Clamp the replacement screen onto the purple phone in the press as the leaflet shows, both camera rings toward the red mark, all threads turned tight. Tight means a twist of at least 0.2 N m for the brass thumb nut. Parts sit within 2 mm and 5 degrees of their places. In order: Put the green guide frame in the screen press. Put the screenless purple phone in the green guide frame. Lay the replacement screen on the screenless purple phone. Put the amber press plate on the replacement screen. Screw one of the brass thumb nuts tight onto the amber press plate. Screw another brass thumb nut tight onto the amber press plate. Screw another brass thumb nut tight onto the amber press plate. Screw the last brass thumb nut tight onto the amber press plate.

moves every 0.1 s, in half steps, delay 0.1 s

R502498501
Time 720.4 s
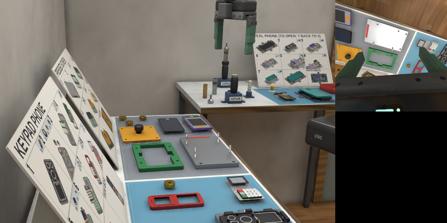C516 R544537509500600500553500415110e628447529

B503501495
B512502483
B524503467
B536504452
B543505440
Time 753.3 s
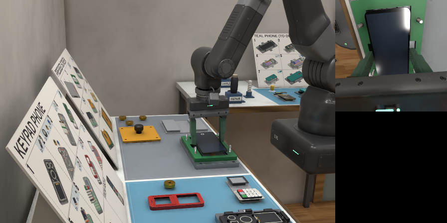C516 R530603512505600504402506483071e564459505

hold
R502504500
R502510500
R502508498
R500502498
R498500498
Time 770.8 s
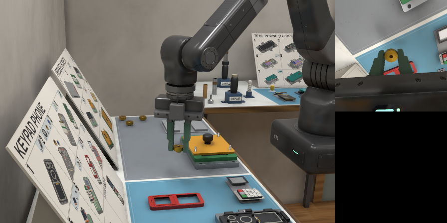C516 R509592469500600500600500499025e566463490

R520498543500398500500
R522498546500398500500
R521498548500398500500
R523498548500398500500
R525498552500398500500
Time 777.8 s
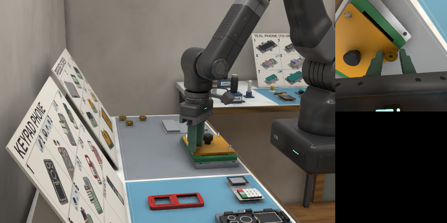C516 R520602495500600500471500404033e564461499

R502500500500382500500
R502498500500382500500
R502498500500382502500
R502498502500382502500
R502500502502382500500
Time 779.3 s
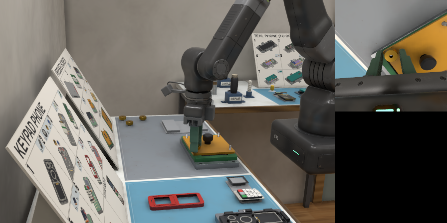C516 R520602495500600500506500600033e564461498

R502498502500432500500
hold
hold
R502500500500500500500
hold
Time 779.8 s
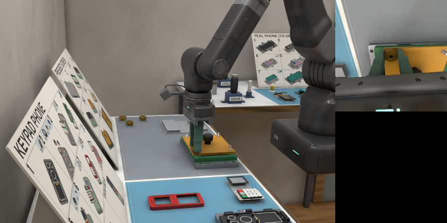C516 R520602495500600500476500597025e564461499

R502500500500508500490
R502500500500550500490
R502500500500594500500
R502500500500614500500
R502500500500618500500
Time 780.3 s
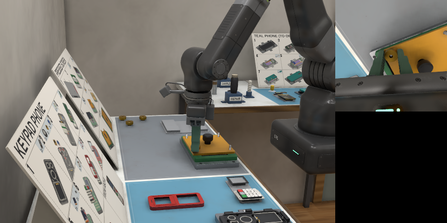C516 R520602495500600500535500594025e564461498

R502500500500618500500
R502500500500618500500
R502500500500618500500
R502500500500618500500
R502500500500618500500
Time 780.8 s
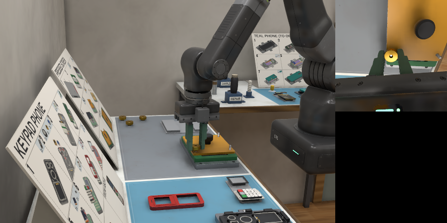C516 R520602495500600500600500510025e564461498

R502500500500618500500
R500500500500618500500
R500500500500618500500
R500500500500618502500
R500500500500618502500
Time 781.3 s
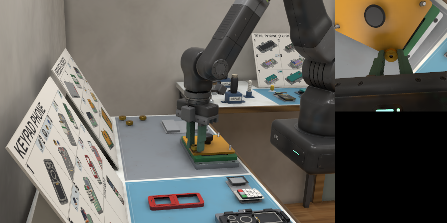C516 R520602495500600500552500415025e564461498

R500500500500618500500
R500500500500618500500
R500500500500618500500
R500500500500618500500
R500500500500618502500
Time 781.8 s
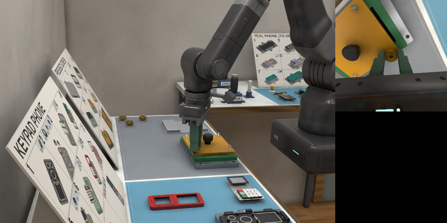C516 R520602495500600500446500416025e563461498

R500500500500618502500
R500500500500618500500
R502500500500618500500
R502500500500618500500
R502500500500618500500
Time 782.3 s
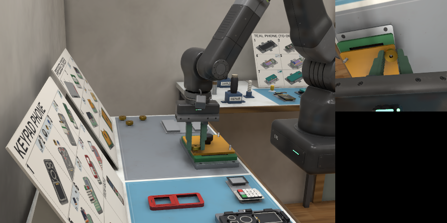C516 R520602495500600500401500512025e563461498

R502500500500618500500
R502500500500610500500
R502500500500568500500
R502500500500524500500
hold
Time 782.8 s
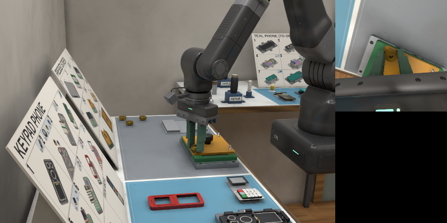C516 R520602495500600500436500577025e563461498

hold
R502500500500500500510
R502500500500500500508
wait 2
R502500502500492502500
R500500502500450502500
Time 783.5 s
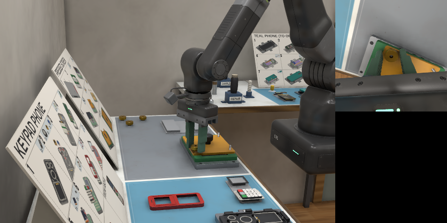C516 R520602495500600500436500577033e563461498

R500498500500406500500
R502498500500386500500
R502498500500382500500
R502498502500382500500
R502500502500382500500
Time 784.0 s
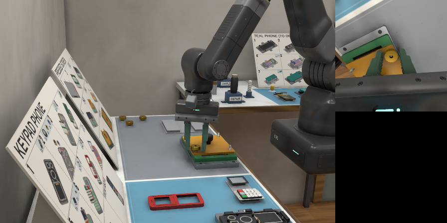C516 R520602495500600500400500495033e563461498

R502500500500382500500
R502498500500382500500
R502498500500382500500
R502498502500382500500
R500500502500382500500
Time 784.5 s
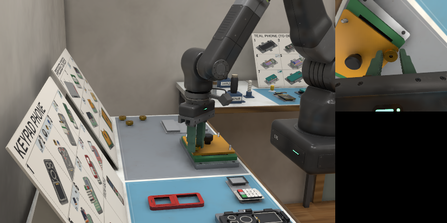C516 R520602495500600500461500408033e563461498

R500500500500382500500
R502498500500382500500
R502498500500382500500
R502498502500382502500
R502500502500382502500
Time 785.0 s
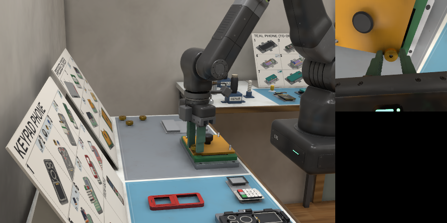C516 R520602495500600500566500425033e563461499

R502498500502382500500
R502498500502382500500
R502500500500382500500
R502500502500382500500
R502498502500382500500
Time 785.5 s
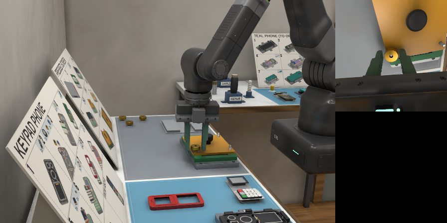C516 R520602495500600500596500527033e563462498

R502498500500382500500
R502498500500384500500
R502500500500382500500
R502500500498382500500
R502498502498390500484
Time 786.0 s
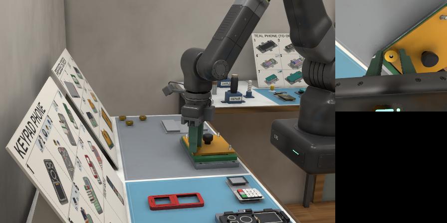C516 R520602495500600500518500598033e563462498

R500498502500432502500
R502498500500476502500
hold
hold
hold
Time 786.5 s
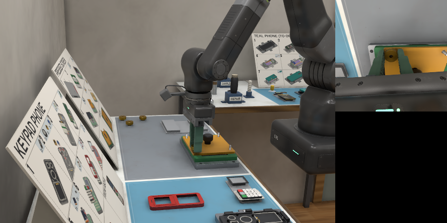C516 R520602495500600500476500597025e563461498

R502500500500508500490
R502500500500550500490
R502500500500596500500
R502500500500614500500
R502500500500618500500
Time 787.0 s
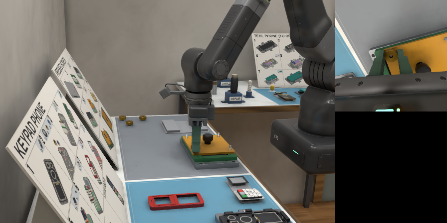C516 R520602495500600500524500597025e563461498

R502500500500618500500
R502500500498618500500
R502500500498618500500
R502500500500618500500
R502500500500618500500
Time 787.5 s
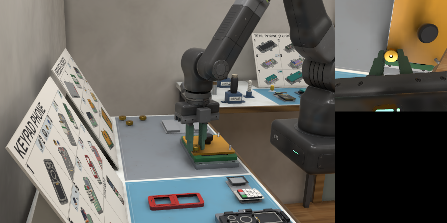C516 R520602495500600500598500521025e563461498

R502500500500618500500
R502500500500618500500
R502500500498618500500
R502500500498618500500
R502500500500618500500
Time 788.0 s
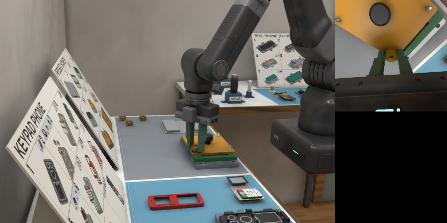C516 R520602495500600500561500421025e563461498

R502500500500618500500
R502500500498618500500
R502500500498618500500
R502500500498618500500
R502500500498618500500
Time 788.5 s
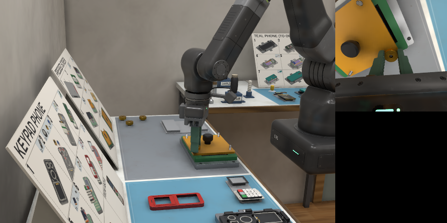C516 R520602495500600500456500410025e563461498

R502500500500618500500
R502500500500618500500
R502500500500618500500
R502500500500618500500
R502500500500618500500
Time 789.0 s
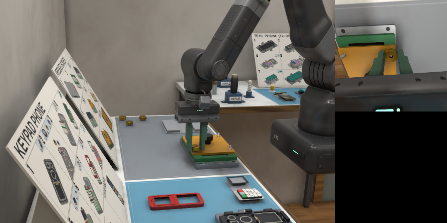C516 R520602495500600500400500501025e563462498

R502500500500618500500
R502500500500610500500
R502500500500570500500
hold
hold
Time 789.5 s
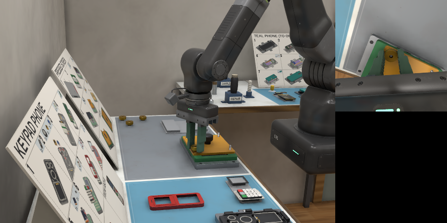C516 R520602495500600500436500577025e563462498

hold
R500500500500500500510
R500500500500500500508
hold
hold
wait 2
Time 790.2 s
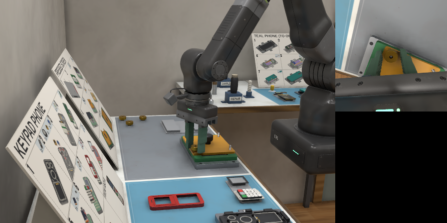C516 R520602495500600500436500577033e563462498

R502498502500474502500
R502498502500426502500
R502498500500392500500
R502500500500382500500
R502500500500382500500
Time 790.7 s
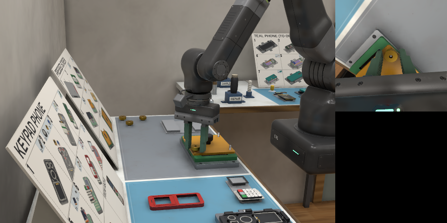C516 R520602495500600500404500528033e563462498

R502498502500382500500
R502498500500382500500
R502498500500382500500
R502500500500382500500
R502500502500382500500
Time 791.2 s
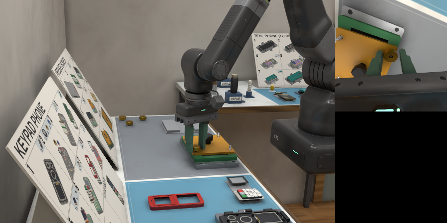C516 R520602495500600500433500426033e563462498

R502498502500382500500
R502498500500384500500
R500498500500384500500
R502500500500382500500
R502500502500382500500
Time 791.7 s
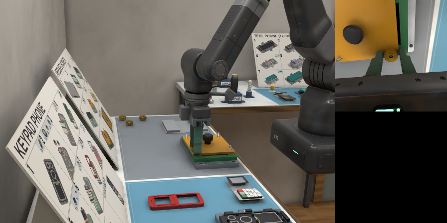C516 R520602495500600500537500407033e563462498

R502498502500382502500
R502498502500382502500
R502498500502382500500
R502500500502382500500
R502500500500382500500
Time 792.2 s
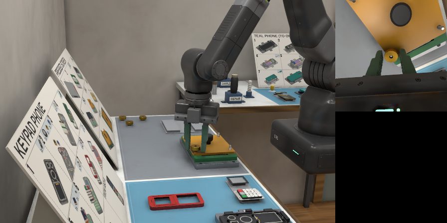C516 R520602495500600500600500493033e563462498

R502498502500382500500
R500498500500382500500
R502498500500382500500
R502500500500382500500
R502498502500382500500
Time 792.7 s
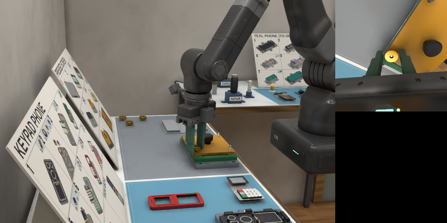C516 R520602495500600500549499587033e563462498

R502498502498382500500
R502498500498408500484
R502500500500456502500
hold
hold
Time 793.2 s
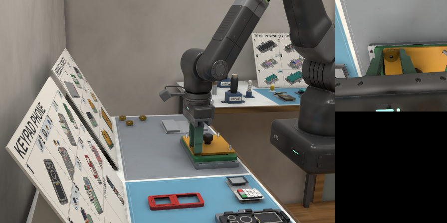C516 R520603495500600500476500597033e563462498

hold
hold
R500498500500528500490
R500498500500574500490
R500498500500606500500
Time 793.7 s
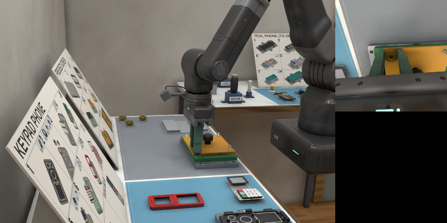C516 R520602495500600500492500600025e563462498

R500498500500618500500
R500498500500618500500
R500498500500618500500
R500498502500618500500
R500498502500618500500
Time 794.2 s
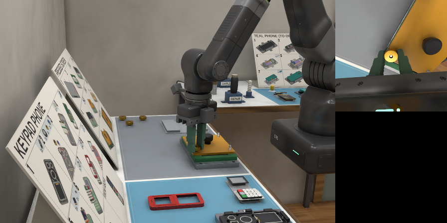C516 R520603495500600500586500552025e563462498

R500498502500618500500
R502498502500618500500
R502498500500618500500
R502498500498618500500
R502498502498618500500
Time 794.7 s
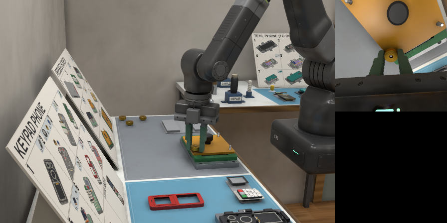C516 R520603495500600500584500446025e563462498

R502498502500618500500
R502498502500618500500
R502498500500618500500
R502498500500618500500
R502498500500618500500
